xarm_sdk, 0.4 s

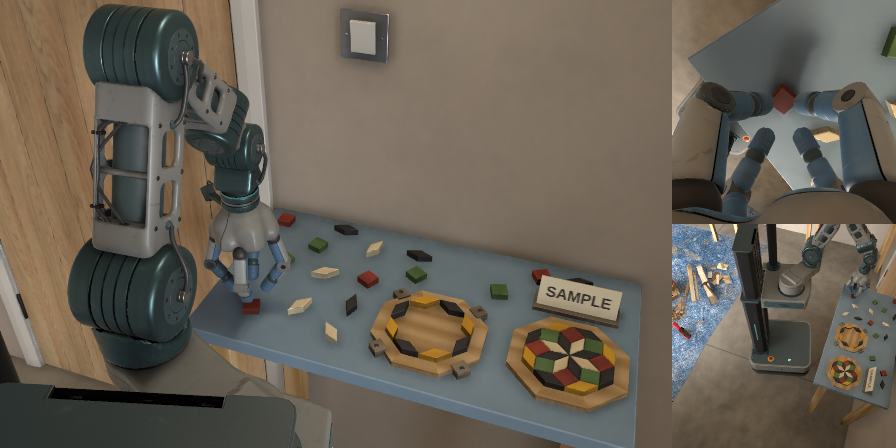R 456 60 862, -1 -1 -100, 2 -100 1, 34, tips 0 -27 157, 27 0 157, 0 27 158, -27 0 158. Base. Camera -432 -164 1626, 81 7 -58, 8 -100 -1
arm.set_servo_cartesian([456.2, 60.4, 861.8, 179.7, 0.3, 1.2])
arm.set_gripper_position(183)
arm.move_thumb(0.0, -26.7, 157.5)
arm.move_index(27.0, 0.0, 157.5)
arm.move_middle(0.0, 26.7, 157.6)
arm.move_ring(-27.0, 0.0, 157.7)
base.move(0.0, 0.0, 0.0)

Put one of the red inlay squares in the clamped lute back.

arm.set_servo_cartesian([456.1, 60.2, 846.8, 179.8, -0.3, 2.7])
arm.move_index(27.4, 0.0, 157.4)
arm.move_middle(0.0, 26.8, 157.6)
arm.move_ring(-26.6, 0.0, 157.7)
base.move(0.1, 0.0, 0.0)
